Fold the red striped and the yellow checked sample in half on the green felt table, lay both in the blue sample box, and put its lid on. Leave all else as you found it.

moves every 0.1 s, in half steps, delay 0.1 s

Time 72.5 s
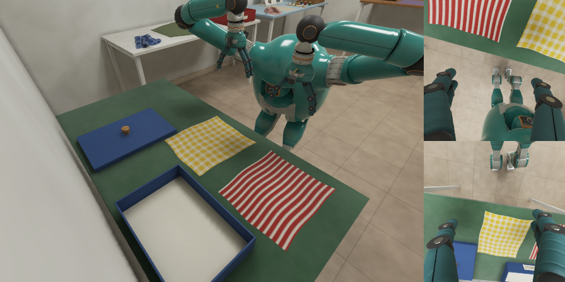C540 R522590468500600500581500441126t500425646i512574647m488574647e470551518 L570599414500600500419500559126t500575645i512426647m488426647e640554395

hold
R500496500e497504495 L500496500e498504496
R502484501e493508484 L502484501e492510488
R502470501e492502478 L502470501e489506485
R500458500e495492478 L499458502e486496488
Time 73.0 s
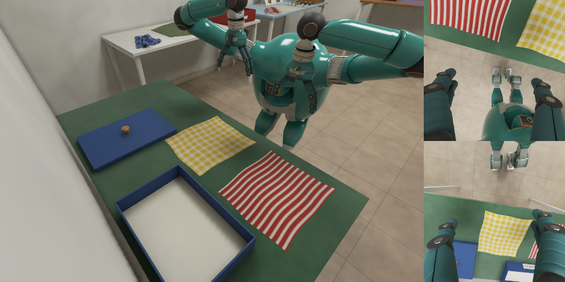C540 R522588469500600500581500441126t500425646i512574647m488574647e470552516 L570597414500600500419500559126t500575645i512426647m488426647e639555394

R500450500499500502500e498486477 L499448502499500502500e484488491
R502450501e501478483 L500448500e488482495
R502456501e502474488 L500456500e491478498
R500458500e501472493 L502460501e493474499
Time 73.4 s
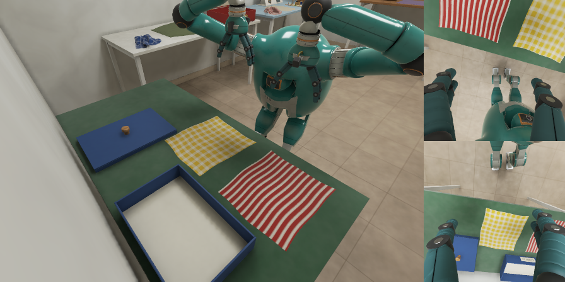C540 R523576469499600499581500441126t500425646i512574647m488574647e470549512 L570585414499600499419500559126t500575645i512426647m488426647e637553392

R500456500e502470494 L500456500e494470500
R500456500e504468495 L500456500e495468503
R500460500e504470498 L502460501e495472503
R502464501e504472498 L499464502e496474502
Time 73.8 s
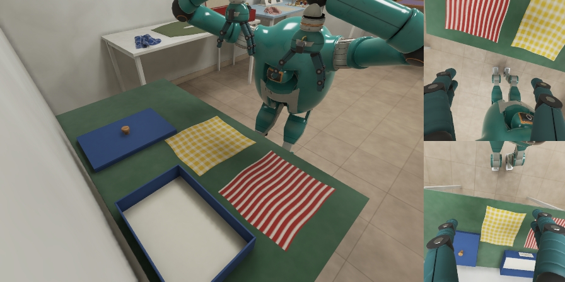C540 R522567469499600499581500441126t500425646i512574647m488574647e470542511 L570576414499600499419500559126t500575645i512426647m488426647e635546392

R502464501e503470500 L500464500e497472503
R500460500e504468501 L500460500e498468506
R498462499e504472501 L500464500e498472506
R500472497e502478501 L498474499e497478503
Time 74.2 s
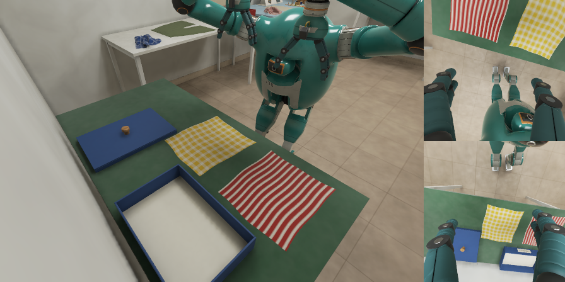C540 R523558469499600499581500441126t500425646i512574647m488574647e471535510 L570567414499600499419500559126t500575645i512426647m488426647e635540393

R498484496501500498500e503486503 L497486497501500498500e500484506
R498498496 L498500496e497502500
Le494510498
R500502500
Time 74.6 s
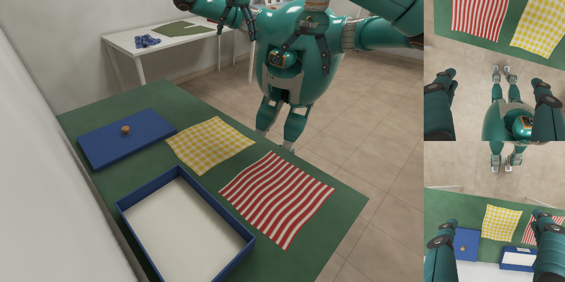C540 R522556468500600500581500441126t500425646i512574647m488574647e472532511 L570566414500600500419500559126t500575645i512426647m488426647e634537394

hold
hold
R516518493500488500500t500505500i500495500m500495500e504498493 L514516502500488500500t500495500i500505500m500505500e521500500
R534540482500474500500t500512500i500488500m500488500e508492488 L526534501500476500500t500488500i500512500m500512500e540500499
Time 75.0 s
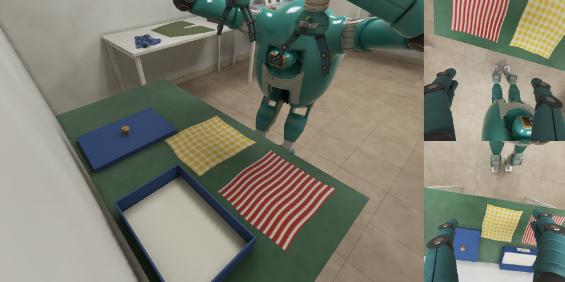C540 R523556468500600500581500442126t500425646i512574647m488574647e472533511 L570565414500600500418500558126t500575645i512426647m488426647e634538394

R541548477500468500500e512484486 L531540500500468500500t500488500i500512500m500512500
R539546478500466500500t500510499i500490499m500490499e511488483 L531538500500466500500t500490500i500511500m500511500
R538546480498464499500t500507499i500489499m500489499e513504472 L530538502500464500500t500493500i500511500m500511500
R538546480498464499500t500506500i500489500m500489500e514516462 L528540500502464501500t500494500i500511500m500511500
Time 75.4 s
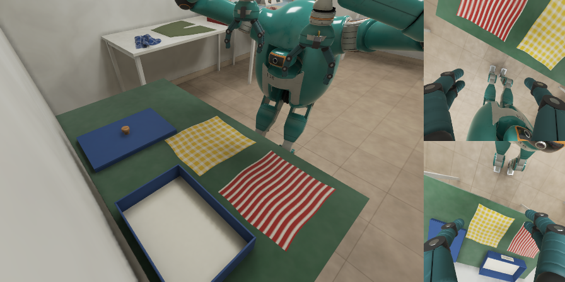C540 R531567463500600500593500463104t500438646i512560647m488560647e474530507 L576574414500600499407500537104t500562646i512440647m488440647e642539393

R538546480500464500500t500506500i500488500m500488500 L530538499502464501500t500495500i500511500m500511500
R538546480500464500500t500506500i500487500m500487500 L531538500501464498500t500494500i500511500m500511500
R538546480498464499500t500507500i500488500m500488500 L531538500500464500500t500493500i500511500m500511500
R538546480498464499500t500508500i500488500m500488500 L528538500500464500500t500492500i500511500m500511500
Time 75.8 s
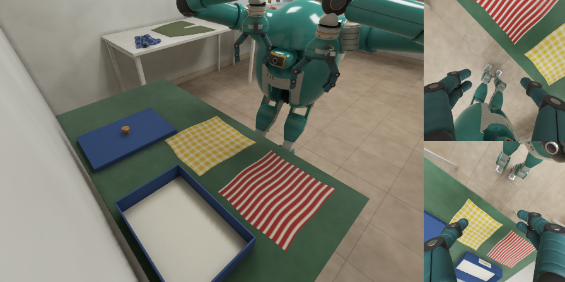C540 R539577459500600500599500490083t500446645i512545646m488545646e477535498 L583583414500600500400500510084t500555646i512453647m488453647e651541394

R538546480500464500500t500509500i500488500m500488500 L528538500500464500500t500491500i500512500m500512500
R539546478500464500500t500509500i500488500m500488500 L530538499500464500500t500491500i500512500m500512500
R539548478498464499500t500509500i500488500m500488500 L531540500500464500500t500491500i500512500m500512500
R538548480498464499500t500509500i500495500m500495500 L530540502501464498500t500492500i500505500m500505500
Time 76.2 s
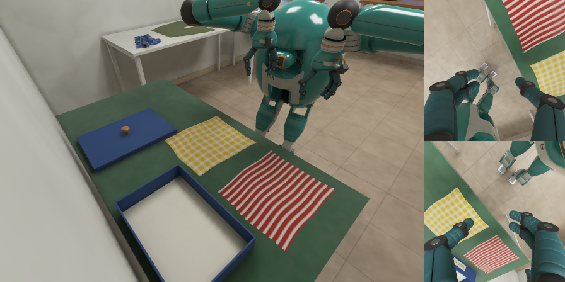C540 R548587454500600500599500517059t500456645i512532647m488532647e482542489 L589592414500600500402500482061t500545646i512467647m488467647e660544395

R538546480500464500500t500512500i500495500m500495500 L528538500500464500500t500489500i500506500m500506500
R538546480499464502500t500512500 L530538499500464500500t500488500
R539546478497464500500t500505500i500499500m500499500 L531540500500466500500t500491500i500501500m500501500
R538546480498464499500t500506499i500493499m500493499 L530540502500466500500t500493498i500507498m500507498
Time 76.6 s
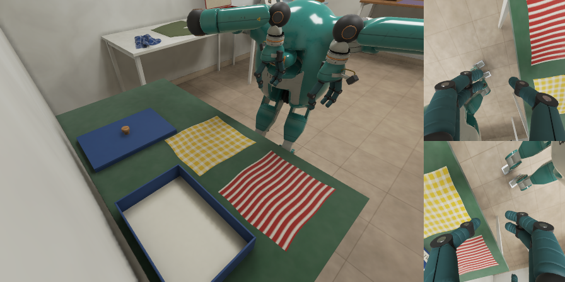C540 R556598449500600500590500543041t500468646i512526647m488526647e488549480 L596600414500600500410500457042t500532646i512473647m488473647e667545398

R538546480500464500500t500503500i500499500m500499500 L528538500500464500500t500496500i500501500m500501500
R538548480500464500500t500507499i500496499m500496499e533522473 L530540499500464500500t500493498i500506499m500506499
R541548480498464499500t500514496i500492497m500492497 L531542500500464500500t500487497i500509498m500509498
R539548478498466499500t500501500i500502500m500502500 L531542500500464500500t500500501i500498500m500498500
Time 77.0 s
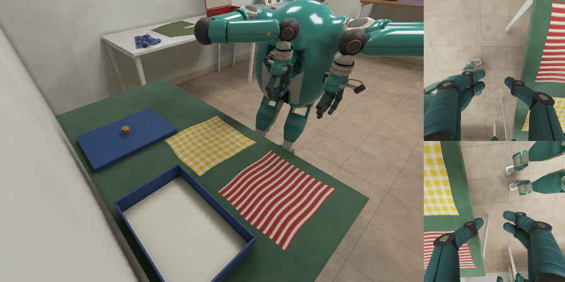C540 R564608445500600500575500566032t500474645i512523646m488523646e495555474 L602609414500600500425500434031t500525645i512477646m488477646e674546401

R535548480500470500500i500504501m500504501 L528542500500470500500t500504501i500496501m500496501
R530542483500476500500 L524540499500476500500
R519524490 L514524502
R507508498497496500500 L504508501500496500500t500501500
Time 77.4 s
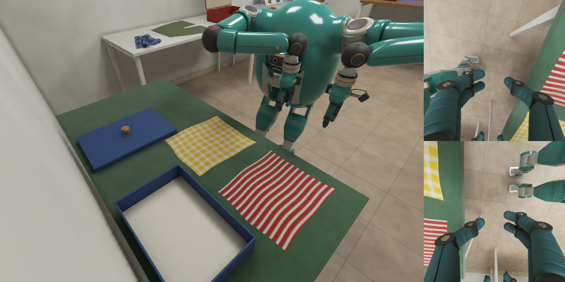C540 R572618441500600501560499580033t500474645i512525646m488525646e502561469 L608618414500600500440500420034t500526645i512475647m488475647e680548404

R500500500
R500498500500500500500
R500498500
R500500500
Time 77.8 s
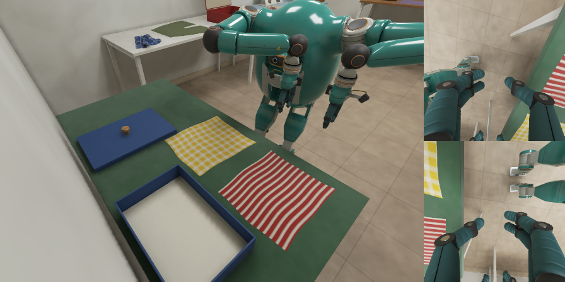C540 R572618441500600500559500580034t500474645i512525646m488525646e503562469 L608618414500600500440500420034t500527645i512475647m488475647e681548404

hold
B503503498
B509509493
B516516488
B522521484
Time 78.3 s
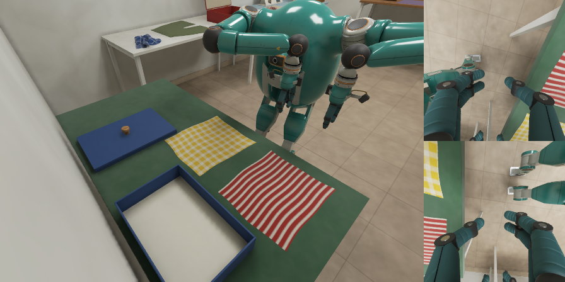C540 R571618439500600500560500580034t500474645i512525646m488525646e503562467 L607618413500600499440499420034t500527645i512475647m488475647e680548401

B527526481
B531529478
B534532475
B535534474
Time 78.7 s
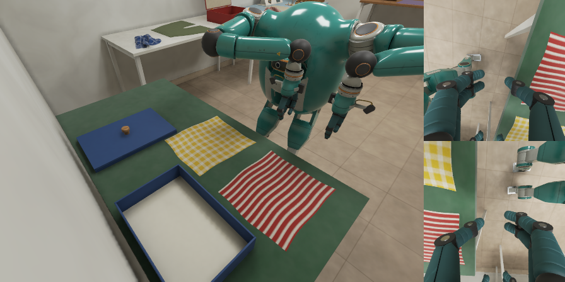C540 R569618425500600500564500576034t500474645i512525646m488525646e502562458 L604618397500600499435499424034t500527645i512475647m488475647e675548381

B535534474
B534533474
B532531476
B529528479
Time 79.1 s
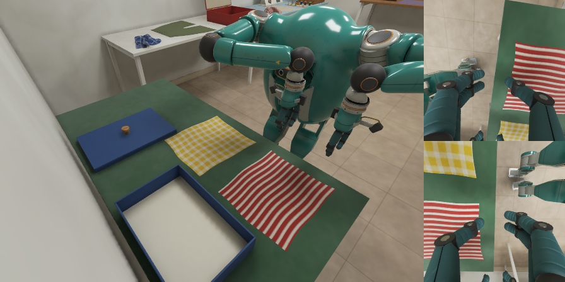C540 R565618407500600500570500571034t500474645i512525646m488525646e500562445 L597618375500600500429500429034t500527645i512475647m488475647e667548355

B525523482
B519518486
B513513490
L503498504500500500500 B506507495
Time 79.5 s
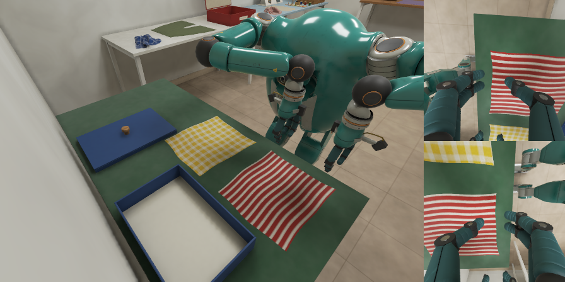C540 R560618393500600500574500567034t500474645i512525646m488525646e498562435 L590619360500600500426500433034t500527645i512475647m488475647e660548336

L501498503
hold
hold
hold
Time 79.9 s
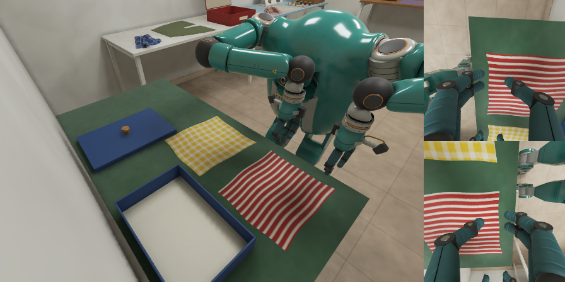C540 R560618392500600500575500566034t500474645i512525646m488525646e498562434 L590618359500600500425500434034t500527645i512475647m488475647e659548334

hold
hold
hold
E502503
E515521
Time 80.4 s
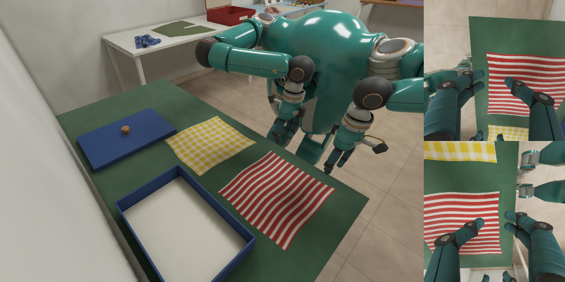C540 R560618392500600500575500566034t500474645i512525646m488525646e498562434 L590618359500600500425500434034t500527645i512475647m488475647e659548334

E534548
E551571
E553575
E540556
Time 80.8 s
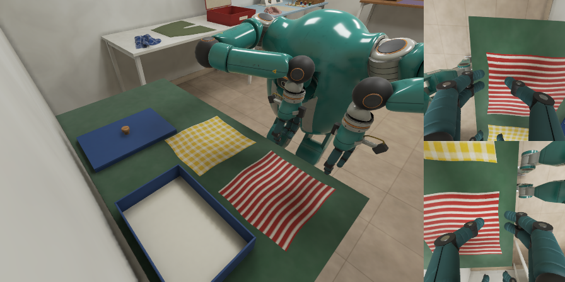C540 R560618392500600500575500566034t500474645i512525646m488525646e498562434 L590618359500600500425500434034t500527645i512475647m488475647e659548333

hold
hold
hold
hold
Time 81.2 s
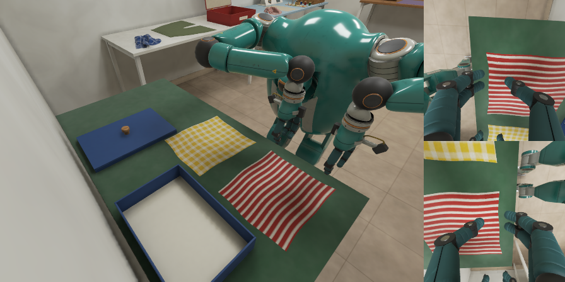C540 R560618392500600500575500566034t500474645i512525646m488525646e498562434 L590618359500600500425500434034t500527645i512475647m488475647e659548333

hold
hold
R497526500500498500500 L500526503500498500500
R494554500501496499500 L499554504501496499500
R494568500503494497500 L500568506503494497500
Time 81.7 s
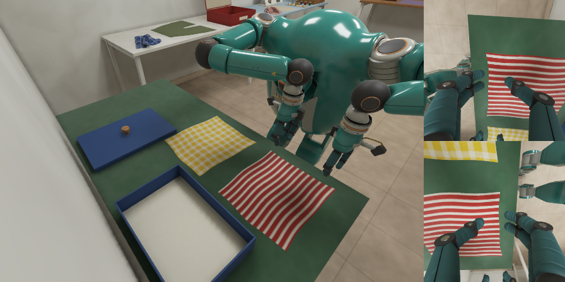C540 R559622392500600500574500567034t500474645i512525646m488525646e498563434 L590622359500600500426500433034t500527645i512475647m488475647e658549333

R494568500501494499500 L499568504501494499500
R497564500 L502562504
R499556501 L500556503
R500544500 L500546500
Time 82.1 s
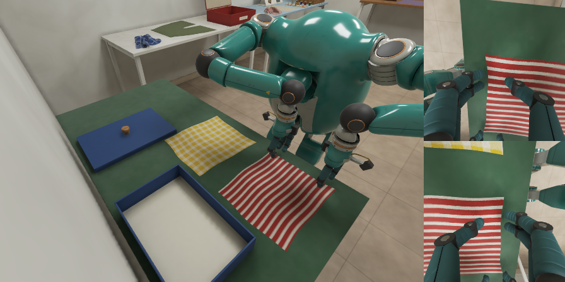C540 R558636392501600502572498569034t500474645i512525646m488525646e498572435 L590636360501600501428502431034t500527645i512475647m488475647e655557331

R500534500 L500536500
R500520500 L500518500
Rt500499501
Lt500501501m500499500
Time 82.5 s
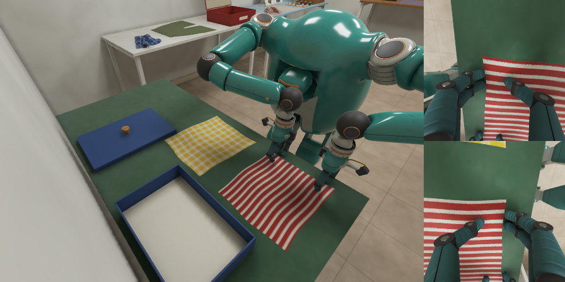C540 R558641392500600500572499569034t500474645i512525646m488525646e498575436 L589640360500600500428500431033t500526645i512475646m488475646e654560331

Ri500501501 Li500499500
R500512500m500501501
R500508500t500499502 L501508501t500502502
R500504500 L501502501i500499501m500499501
R500504500i500502501m500502501
Rt500498501i500501500
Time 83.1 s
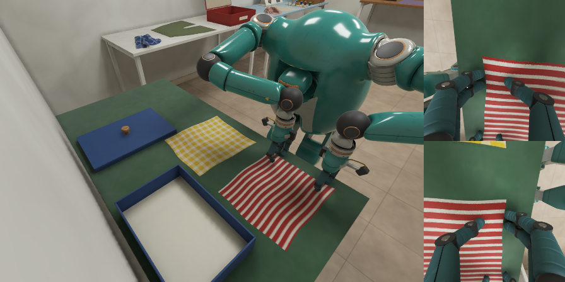C540 R558641392500600501572499569033t500475645i512525647m488525647e498575436 L589640360500600500428500431034t500526645i512474646m488475647e654560331

Rm500501500 Lt500503502i500501500
Rt500497501m500500499 L501504501
R500504500t500504501i500495500m500495500 Lt500497501i500505500m500505500
R499504499t500505500 L499504499t500494500i500506500m500506500
R496502496t500506500i500495500m500495500 L497504497t500493499m500506499
R496504496t500507500i500495500m500494500 L497504497t500493499i500506499m500506499
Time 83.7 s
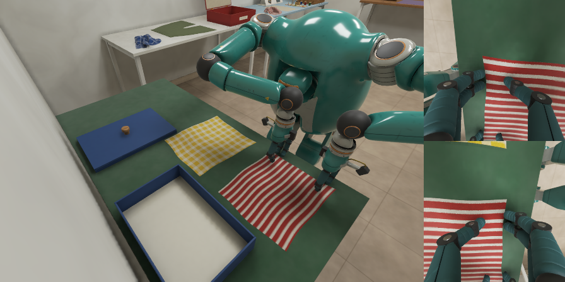C540 R558640392500600501572500569032t500475646i512524647m488524647e498575436 L589640360500600500428500431032t500525646i512476647m488476647e654560331

R497502497t500506500i500495500m500494500 L499504499t500493500i500506500m500506500
R499502499t500506500i500495500 L499502499t500494500m500505500
R497504497t500507500i500494500m500494500 L499504499t500500499i500505500m500505500
R497504497t500507499i500494500m500494500 L497504497t500501499i500505500m500505500
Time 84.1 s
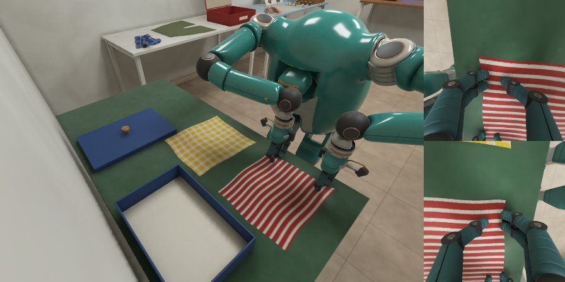C540 R557640391500600501572499569019t500481646i512518647m488517647e498575436 L588640358500600500428500431018t500519646i512483647m488483647e653560330

R497504497t500507500i500494500m500494500 L497504497i500506500m500505500
R497504497t500507499i500494500m500493499 L496502496m500505500
R497504497t500507499i500494500m500492499 L494502495i500501500m500505500
R497504497t500508499i500494500m500492499 L493504493i500501499m500505500
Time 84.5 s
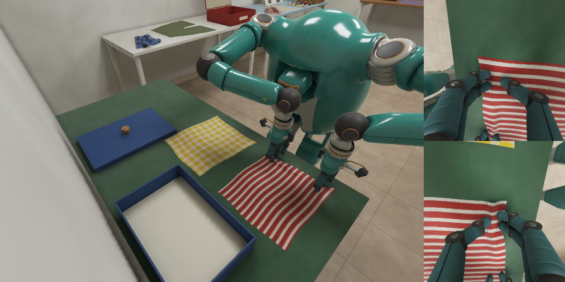C540 R556640390500600501572499569011t500485647i512512647m488515648e498575436 L588640358501600501428501431015t500519645i512485647m488488647e653561330

R497504497t500507499i500494499m500493499 Lm500505500
Rt500506499i500493499m500492499 L496504496m500505500
Rt500506500i500498499m500492499 Li500503499m500506500
R497506497500500500500t500506500m500496499 Li500502499m500506499
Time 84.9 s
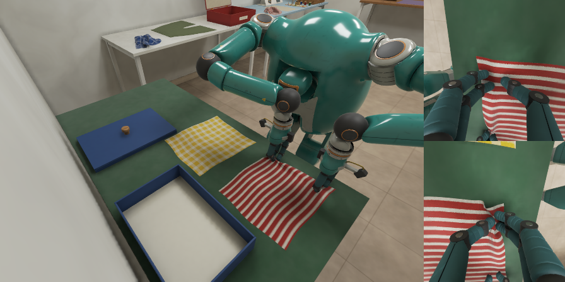C540 R556640390501600501572498570000t500493646i512506647m488509648e498575436 L587640358502600501428502431014t500520645i512482647m488494647e652561330

R497506497t500505498i500495498m500493497 Lt500497499i500505498m500503498
Rt500510495i500490497m500488495 Lt500492498i500507498m500506497
Rt500513492i500487495m500484493 Lt500488496i500509497m500509495
Rt500513493 Lt500497501i500503501m500503501
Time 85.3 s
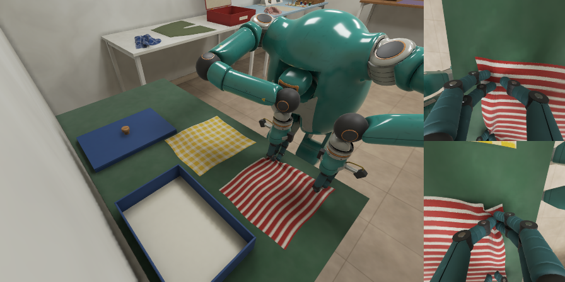C540 R556640390501600501572498570000t500495646i512507647m488509648e498575436 L587640357501600501428502431010t500518645i512485646m488497646e652561330

Ri500488495m500485494 L500500497t500499502i500502502
R497502497 L500498497t500500502i500501502m500499502
R497498497 L499494499t500498502i500503501
R494490495 L497488497t500496501i500505500
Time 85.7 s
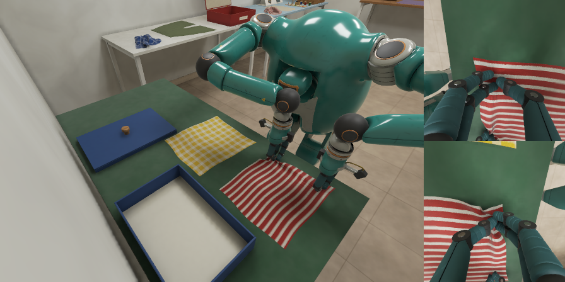C540 R556640390501600501572498570000t500496645i512505647m488508648e498575436 L587640357501600501428501431000t500512645i512491647m488500646e652561330

R493478493m500492496 L493478493t500495500i500505500
R487466488 L487468488t500494500i500506500e492478500
R479458481 L479458481t500494500i500505500
R472454471 L473454473t500494500
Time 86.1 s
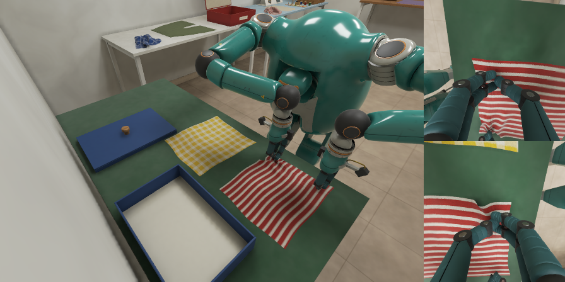C540 R554636388501600501572498570000t500500643i512502646m488501646e497572436 L585636356501600501428501431000t500508646i512496647m488499647e652558330

R470456470 L470456470t500498499i500499499m500498499
R481472480 L478472480
R493490493t500495502i500502501m500503501 L493490493m500499499
hold
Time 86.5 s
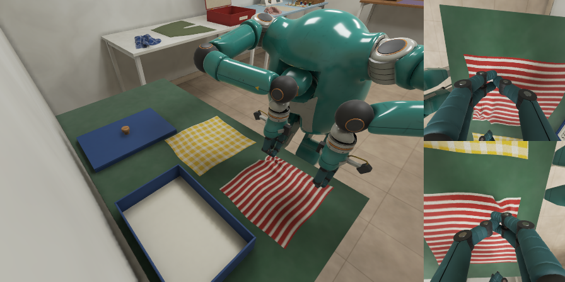C540 R548627383501600501572498569000t500500643i512502646m488501646e497567436 L580627350501600501428501431000t500506646i512496647m488496647e649555330

Rt500495502i500502500 Lt500498499i500502500m500501500
Lt500497498i500502499m500502499
Rt500496501 Lt500497499
L500502500t500498499
Rm500501500 L500504500t500498499
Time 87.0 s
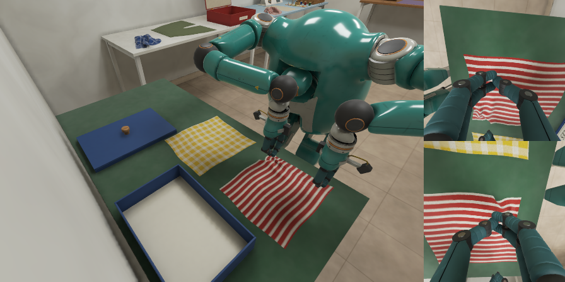C540 R548627383501600501572498570000t500498644i512503646m488503647e497567436 L580627350501600501428501431000t500505646i512496646m488496647e650555330

Rt500497501
hold
Lt500497499
Rt500497500 Li500502499
hold
hold
Rm500502500 Lt500498499
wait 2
Rt500497501m500503501
hold
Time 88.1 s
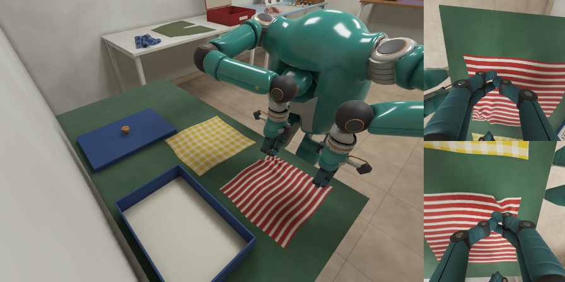C540 R548627383501600501572498570000t500497642i512503646m488503645e497567436 L580627350501600501428502431000t500505645i512496646m488496646e649555330

hold
Rt500497501i500502501
Rm500503501
Rt500496501
hold
Rm500504501
Rm500503501
hold
Rt500502499i500499499m500497499
Rt500507497i500495497m500493497
Rt500509496i500493496m500491496
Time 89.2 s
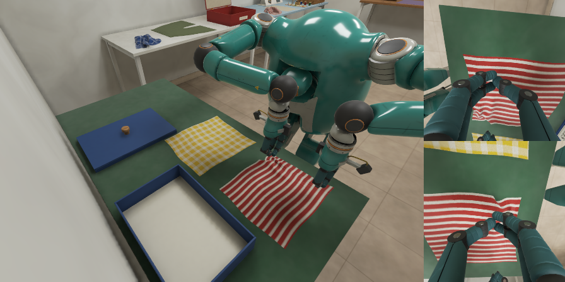C540 R548627383501600501572498570000t500494643i512504646m488505646e497567436 L580627350501600501428502431000t500505645i512496646m488496646e649555330

Ri500494497m500493497
Rt500500501i500499500m500499500
Rt500498502i500501501m500501501
Rt500498501
hold
Rm500499500
Rt500501500
Rm500499499
Rm500499499
Ri500499499
Rm500498499
hold
Ri500498500
hold
Rt500501501
Rt500501500
Rt500502500i500498499
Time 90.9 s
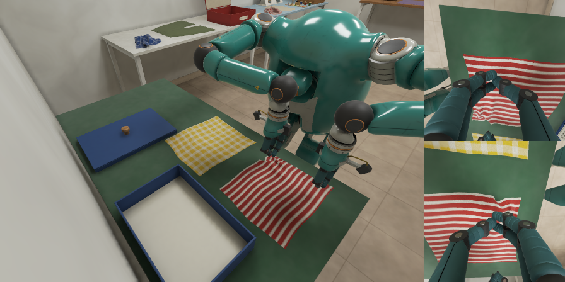C540 R548627383501600501572498570000t500495644i512504647m488504646e497567436 L580627350501600501428502431000t500505645i512496646m488496646e649555330

Rm500497500
hold
Rm500497499
hold
hold
hold
hold
hold
hold
Ri500497499
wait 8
R507504507i500498499 L507504510500498500500
R515510514500498500500t500497501i500502500m500502500 L515508516t500502500i500497500m500498500
R518512516t500486501i500513500m500513500 L518508519499498501500t500513501i500487501m500487501
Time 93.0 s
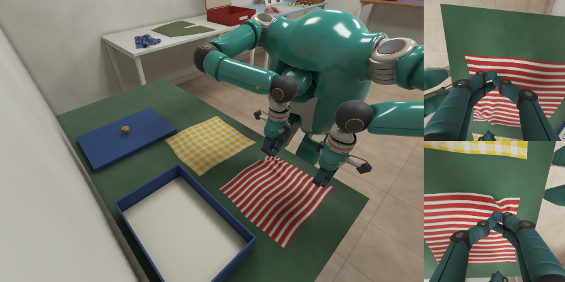C540 R549628384501600501572498570000t500495644i512504647m488504647e497567436 L581628352501600501428502430000t500505645i512496646m488496646e650555330

R516510515499498501500t500480501i500521500m500521500 L516508518499498501500t500517500i500481500m500482500
R516510515t500479501i500521500m500521500 L516510518t500520500i500480500m500480500
R516510515i500514500m500514500 L519510518500498500500
R516512515500498500500e501500499 L519512518m500492500
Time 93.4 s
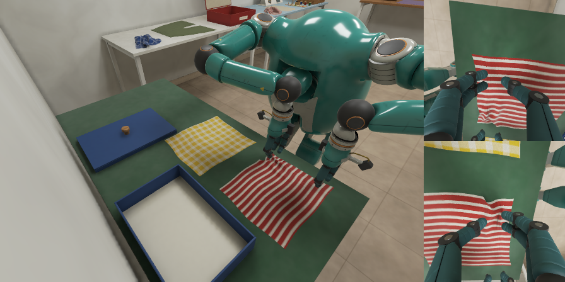C540 R553630387500600501571499571030t500476646i512523647m488523647e497569436 L584630355500600500429500429027t500523646i512478646m488479647e652555330

R516514515 L515514516500498500500
R512516514 L513516515
R509518511 L510516512499498501500
R507518507 L509518508
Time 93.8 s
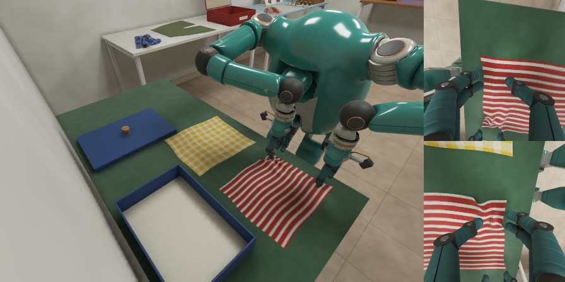C540 R556633390500600501570500571038t500471646i512527647m488527647e497570435 L588633359500600500430500429037t500528646i512473646m488473647e654556331

R506520505497498500500 L506520505
R503522503 L503522503
R500522500500500500500 L500522500
R500522500 L500522500
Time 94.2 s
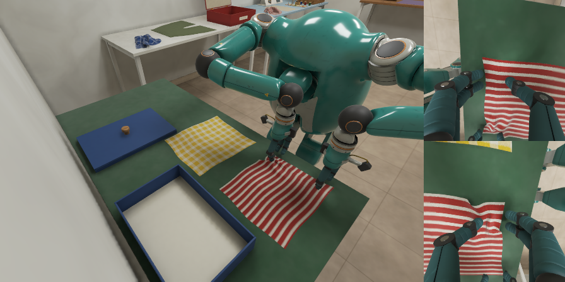C540 R557637391500600499570500572038t500471646i512527647m488527647e498572436 L589637360500600499430499428037t500528646i512473646m488473647e654558331

R500520500 L500520500
R500512500 L500512500
hold
hold
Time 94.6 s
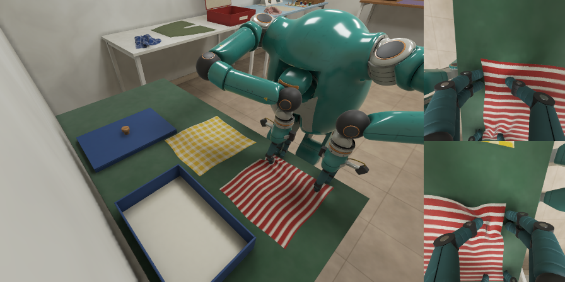C540 R557641391500600500570500572038t500471646i512527647m488527647e498574436 L589640360499600499430499428037t500528645i512473646m488473647e654560331

Rt500501500
Rt500505500i500495500m500495500 Lt500495500i500505500m500505500
R499504499 L499504499
R497504494501500499500t500505500m500495500 L496504496m500505500
R495506493t500506500i500495500m500495500 L496506496t500495500i500505500m500505500
R496506496t500505500i500495500m500495500 L496506496t500495500i500504500m500505500
